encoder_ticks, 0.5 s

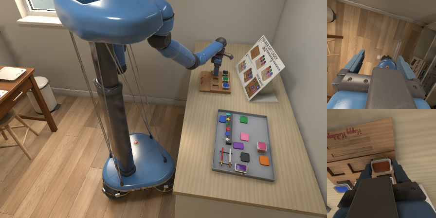R joints -7 41 56 0 -96 -123, 662 -147 887, 0 0 -100, 77 64 0, 61. L joints 60 -6 137 0 -114 -16, 245 497 962, 14 25 -96, 70 -71 -8, 94. Torso joints 697. Base. Camera -569 -1019 1840, 48 57 -67, 76 -65 -1
1972,2513,2682,2051,952,646,61,2726,1977,3607,2046,749,1869,94,697,0,0,2048

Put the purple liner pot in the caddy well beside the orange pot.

1995,2467,2811,2051,869,659,64,2726,1976,3609,2046,749,1869,94,697,0,0,2048
